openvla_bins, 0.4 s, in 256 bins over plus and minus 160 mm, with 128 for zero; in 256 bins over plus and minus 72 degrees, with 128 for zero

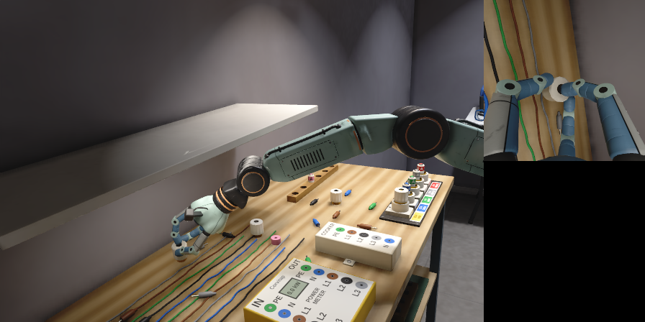R -152 196 882, -70 65 28, -25 -60 76, 19, tips 0 -26 146, 3 1 137, -15 18 145. Base. Camera 514, -9 -95 -30

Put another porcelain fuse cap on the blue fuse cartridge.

196 104 140 123 134 124 25 128 121 132 136 132 132 119 132 133 128 128 128
